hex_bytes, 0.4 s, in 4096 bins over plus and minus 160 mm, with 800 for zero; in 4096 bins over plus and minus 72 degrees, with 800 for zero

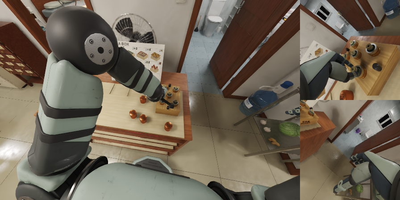R 505 326 128, 1 100 1, 23 -1 97, 81, tips 13 -10 103, 18 89 104, 3 90 105, -11 90 102. L 75 492 362, 3 100 8, -40 9 -91, 5, tips 12 -27 104, 13 -53 106, 5 -37 59, -8 -34 53. Base. Head 11 54. Camera 614, 0 81 58, 100 0 0

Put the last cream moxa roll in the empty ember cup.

800800800800800800000800800800800800800800800800800800800804809845800800800FFF800800800800800800800800800800800800800800800800800
